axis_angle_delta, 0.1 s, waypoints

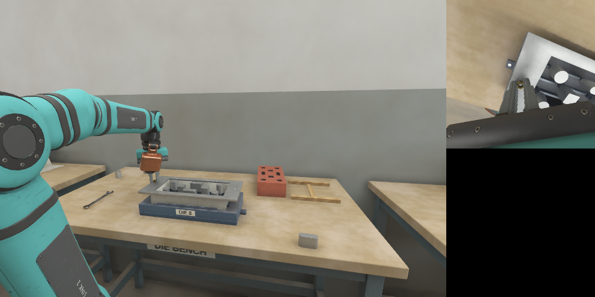R 441 85 111, 0 0 -100, 62 -79 0, 12. Camera -264 -402 408, 94 27 -21, 28 -96 -1

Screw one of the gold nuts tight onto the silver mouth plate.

position: 0.0 0.0 -0.1; rotation: 0.01 0.01 -1.00 15.6; gripper: 0.0
